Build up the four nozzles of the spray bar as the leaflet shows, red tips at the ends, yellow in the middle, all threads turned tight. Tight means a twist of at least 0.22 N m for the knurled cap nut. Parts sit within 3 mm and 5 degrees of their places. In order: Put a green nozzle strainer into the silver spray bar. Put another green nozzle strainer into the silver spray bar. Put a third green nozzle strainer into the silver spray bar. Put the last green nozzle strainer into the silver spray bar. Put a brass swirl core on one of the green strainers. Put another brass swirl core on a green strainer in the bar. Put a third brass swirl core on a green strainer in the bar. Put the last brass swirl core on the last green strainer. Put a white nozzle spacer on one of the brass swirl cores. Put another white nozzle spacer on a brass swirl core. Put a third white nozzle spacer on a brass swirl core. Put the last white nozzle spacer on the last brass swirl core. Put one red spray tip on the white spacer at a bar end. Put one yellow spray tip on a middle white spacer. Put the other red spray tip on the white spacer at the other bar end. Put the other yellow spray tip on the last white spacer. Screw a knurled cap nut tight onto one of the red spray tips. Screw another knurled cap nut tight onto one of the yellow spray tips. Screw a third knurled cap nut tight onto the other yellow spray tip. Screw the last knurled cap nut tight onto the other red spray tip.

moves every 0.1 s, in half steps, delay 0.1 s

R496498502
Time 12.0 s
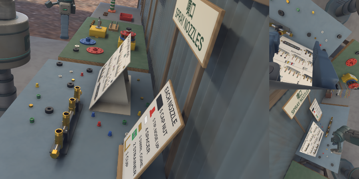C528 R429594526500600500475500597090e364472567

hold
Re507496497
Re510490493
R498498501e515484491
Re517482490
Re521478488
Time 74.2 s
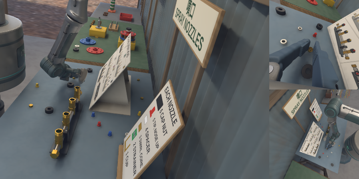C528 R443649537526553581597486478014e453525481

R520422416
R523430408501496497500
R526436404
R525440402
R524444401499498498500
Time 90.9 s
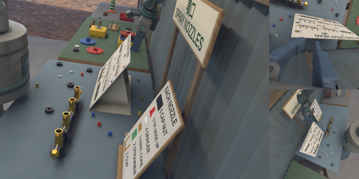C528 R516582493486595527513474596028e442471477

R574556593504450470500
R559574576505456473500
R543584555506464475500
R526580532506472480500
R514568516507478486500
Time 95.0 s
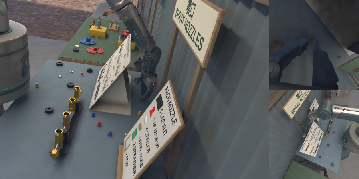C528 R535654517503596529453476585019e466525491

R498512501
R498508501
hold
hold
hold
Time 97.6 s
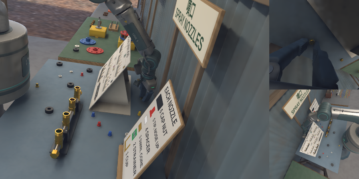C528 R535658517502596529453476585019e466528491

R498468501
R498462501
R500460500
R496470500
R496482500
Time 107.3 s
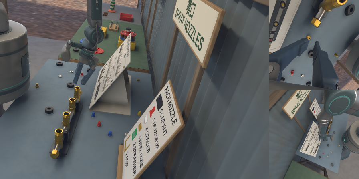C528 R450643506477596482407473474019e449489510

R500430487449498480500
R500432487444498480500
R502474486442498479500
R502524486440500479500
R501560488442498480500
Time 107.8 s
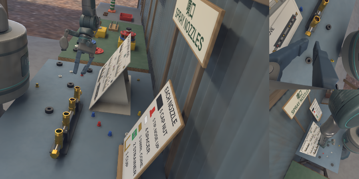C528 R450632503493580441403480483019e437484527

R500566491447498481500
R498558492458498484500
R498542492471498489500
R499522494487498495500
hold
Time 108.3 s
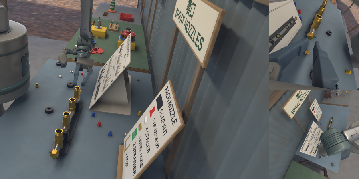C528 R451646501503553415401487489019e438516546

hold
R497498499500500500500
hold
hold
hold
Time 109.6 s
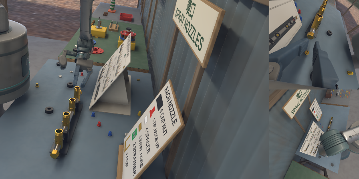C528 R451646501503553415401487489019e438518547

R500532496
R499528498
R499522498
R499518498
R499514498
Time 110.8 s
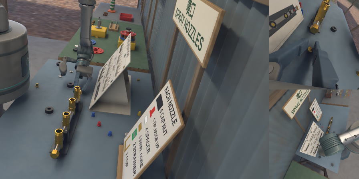C528 R451655501503552415401487489019e440527548

hold
hold
R497498497500500500492
hold
hold
hold
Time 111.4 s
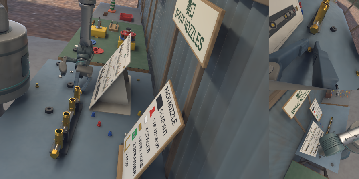C528 R451655501503553415401487489015e439527548

hold
hold
R499498498502500499495
hold
R499496498500500500504
hold
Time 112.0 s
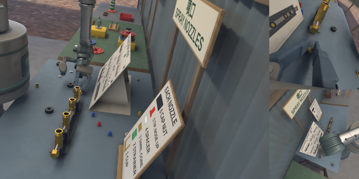C528 R451655501503553415401488489014e440526548

R499498498
R499488498
R498466496
R498438492
R500414485500502500500
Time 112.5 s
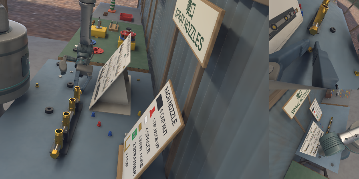C528 R451652501503553415401487489014e439524548

R502402471
R502400453499504503500
R504410432
R505424416498504501500
R505442405
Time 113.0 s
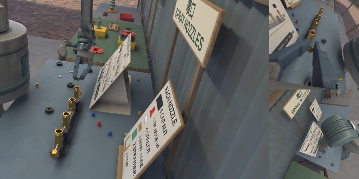C528 R452630492501554416401486490014e440501538

R506458398498502501500
R507470391496502502500
R508478388
R507484387498502501500
R505486387
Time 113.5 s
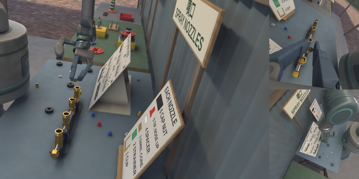C528 R454619466498552415401485493014e447491518

R506488389498502501500
R508490388498502501500
R508494388498502501500
R507500391
R505510407500502500500
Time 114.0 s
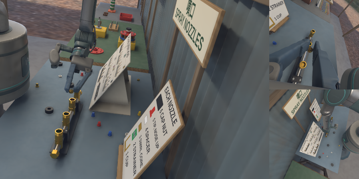C528 R456617437496552415401484495014e453488492

R503522435
R501522464498500501500
R501512488
hold
hold
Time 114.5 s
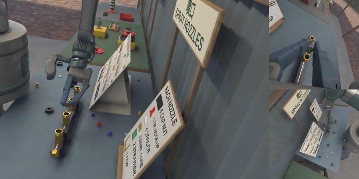C528 R457621422494552415402483496014e457493479

hold
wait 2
R497498503
hold
R497496503
hold
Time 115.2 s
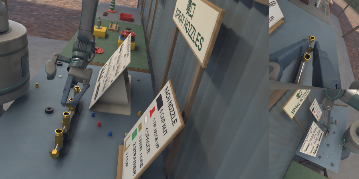C528 R457621423495552415401483496014e457493479

hold
R492514506
R489528510
R489536510
R493532508
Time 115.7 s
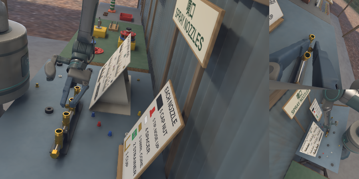C528 R456624424495552414401483496014e458495480

R494528505
R496520502
R496514502
R498508501
R498506501
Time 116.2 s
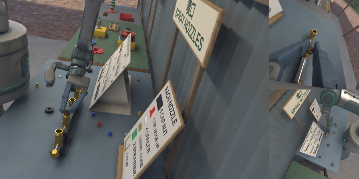C528 R456631425495552414401483496014e461502481

hold
hold
R498504501502500499510
R498504501502500499504
hold
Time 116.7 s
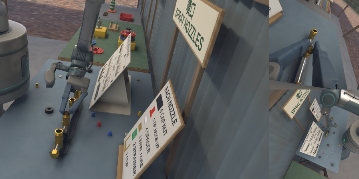C528 R456631425495551414401483496016e461503481

hold
hold
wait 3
R496480500
R494452501
R494416501507506501500
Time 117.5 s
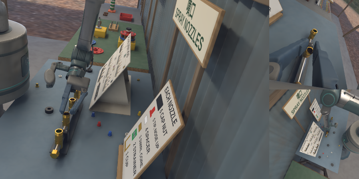C528 R456630425495552414401483496018e461502481

R492396502510512502509
R494386501512516503500
R495384503512518503500
R499384507514518502500
R500384515514520502500
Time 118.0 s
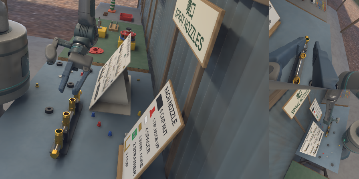C528 R455606425486559420402482504027e445474478

R506390528514520502500
R518396543514520502500
R529412564516520501500
R538432582515522500500
R545456596515522500500
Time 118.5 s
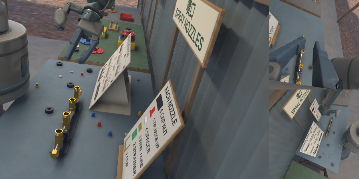C528 R458579433473569432404479517027e424455478

R551476604517522499500
R552494608519524498500
R552506608519524498500
R551512606519524498500
R552512608518524496500
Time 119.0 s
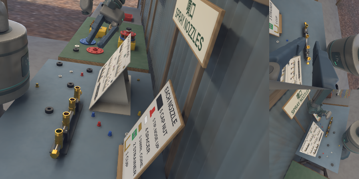C528 R471573459463578450408477532027e427457485

R552512608519524493500
R552514608519524493500
R552514608518524492500
R553514610518524492500
R552512608518524492500
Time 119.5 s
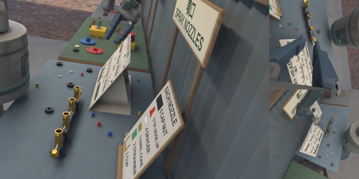C528 R485576486459586471415475547027e435465491

R554512607517524490500
R556512606517524490500
R555512609517524490500
R554514607516524488500
R554514607514524487500
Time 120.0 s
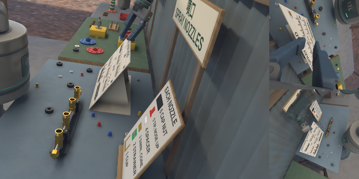C528 R500579513462592493424473559027e442474498

R556514606514524487500
R556514606514524487500
R556516606514522487500
R555518605512522488500
R553526599512520488500
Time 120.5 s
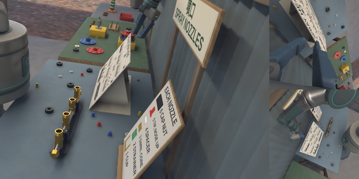C528 R514582540472596510434473570027e448484506

R548536590510520489500
R541546578508518490500
R535554565508516488500
R526562552507514490500
R520566539507512490500
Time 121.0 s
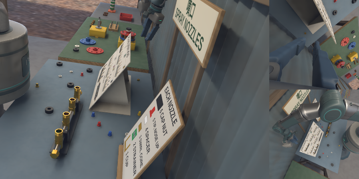C528 R526591562483596521443473577027e452499514

R514570526505512491500
R509568515503510492500
R503556507504508494500
R499542503503506497500
R499520498503504497500
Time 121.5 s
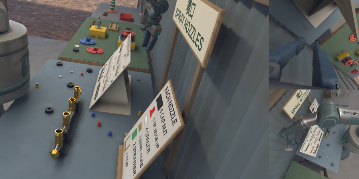C528 R530607569491596526448474581027e455508518

R497506499
hold
hold
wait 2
R497498495
hold
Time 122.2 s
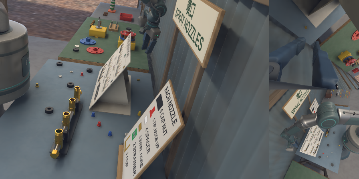C528 R531610569493596527449474582027e455508518

R497496495
hold
hold
hold
R497512499
R497530499
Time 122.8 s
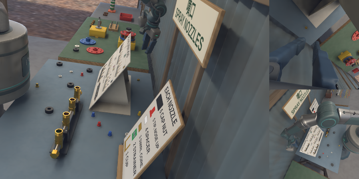C528 R531610569493596527449474582027e455508517

R498552501
R498564501
R497572499
R497574499
R499574498
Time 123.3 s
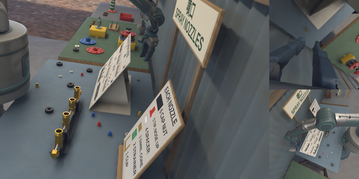C528 R531624569493596527449474582027e457517519

R497572499
R497572497
R497570497
R498558496
R499540498
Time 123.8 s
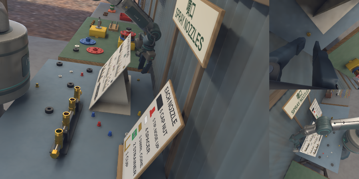C528 R531643569493596527449473582027e459533519

R497518499
hold
R497496499
hold
R497500497500500500492
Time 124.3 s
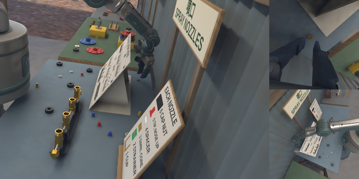C528 R531649569493596527449474582027e459539520

R497510497
R497522497
R497528497
R496526495
R497520497
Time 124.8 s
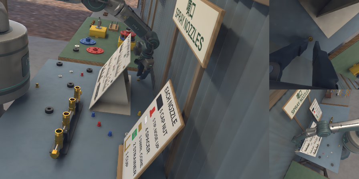C528 R531653569493596527449474582019e459543520

R497516497
R497510499
R495508498
R497502497
hold
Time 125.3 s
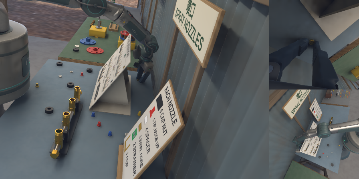C528 R531658569493596527449474582019e459549519

hold
hold
R495498498500500500492
hold
hold
hold
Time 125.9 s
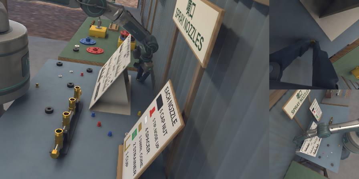C528 R531658569493596526449474582014e458549519

hold
R497496499500500500495
hold
hold
hold
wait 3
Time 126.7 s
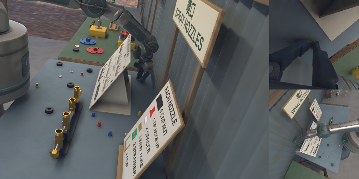C528 R531658569493596526449474582014e458549519

R494496496
hold
hold
hold
R497480497
R497462497
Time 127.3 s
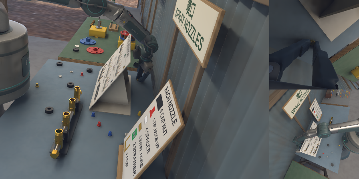C528 R531658569493596526449474582014e459548519

R497438499
R495428498
R497418497
R497416497
R497416497
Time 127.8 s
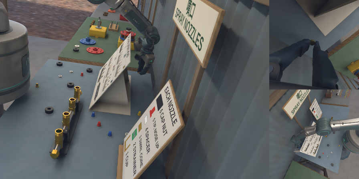C528 R530644569493596526449474582014e459533520

R497416499
R497416499
R497416497
R497416497
R497416497
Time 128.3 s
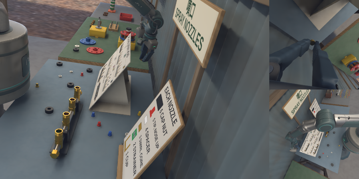C528 R531623569493596526449474582014e457516519

R497414497500494500500
R496410495501488502500
R490406492501478502500
R482404484501468502500
R466408474500460500500
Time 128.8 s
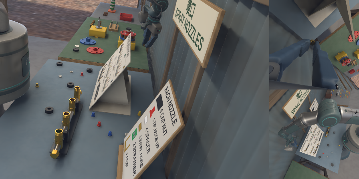C528 R530601569491596526443474578014e454504517

R450414459500454500500
R428426441501448502500
R412442424499442503500
R401466414499436503500
R394484410499430503500
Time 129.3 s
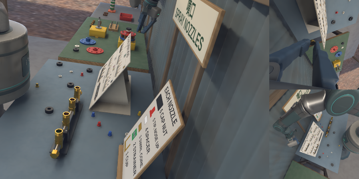C528 R516582557481596521416474547014e445484511

R394498408497428503500
R394502408497426503500
R394504408497426503500
R393504406498424501500
R395506406498422501500
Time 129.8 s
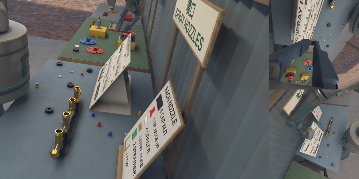C528 R490581535472596505404473489014e433466504

R397508407496422502500
R401520409496422502500
R402536413496422502500
R413562421496424502500
R427584433498426501500
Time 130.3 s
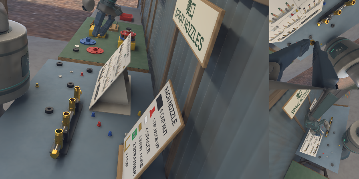C528 R465585512476596485433472432014e419454499

R446606450498426501500
R464618466498428501500
R483624482497430499500
R494624492499434498500
R498614496501442497500
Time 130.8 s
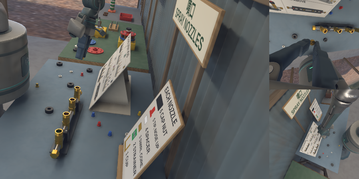C528 R453612501489595472487470405014e428462506

R499602498501452497500
R500588500501458497500
R500580500499464498500
R500576500500468500500
R502572499502470499500
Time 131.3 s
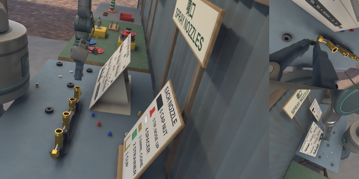C528 R453639501502595469528470409014e442482517

R502560499501474497500
R500546500501480497500
R500524500
hold
hold
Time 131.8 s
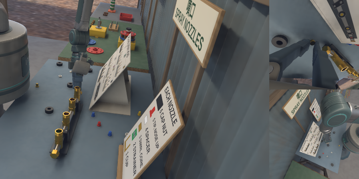C528 R453653501508595470544470416014e448496521

hold
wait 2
R499500498
hold
R499500498
R499498498
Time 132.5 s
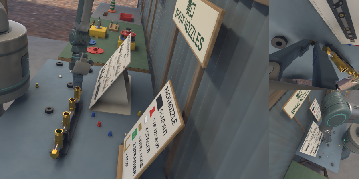C528 R453653501508595470544470416014e448496521

hold
hold
R497510499
R497520499
R497522497
R499516498
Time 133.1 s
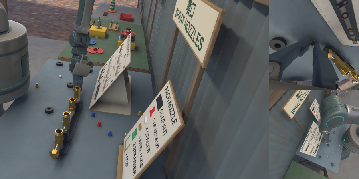C528 R453656501508595470544470416014e449499521

R499510498
R499506498
hold
R497500499500498500510
R497498499500500500505
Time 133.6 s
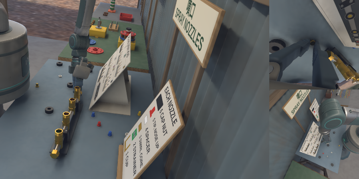C528 R454658501508595470544470416014e450502522

R497498499500500500500
hold
R497500499
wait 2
R497484497502502499500
R498468496503506497500
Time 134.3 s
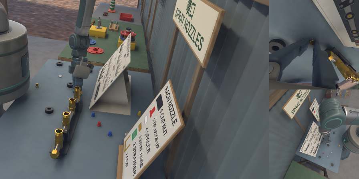C528 R454658501508595470545470416018e450501522

R501456497505514487500
R499452498510522478500
R500446500513528472500
R502442499513534467500
R502436499511542457500
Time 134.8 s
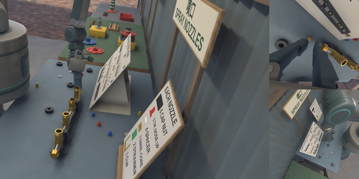C528 R454648501517595474528471409019e446491519

R504430500510550449500
R503426501507552444500
R503438497503552444500
R502484495494552445500
R501534493489552448500
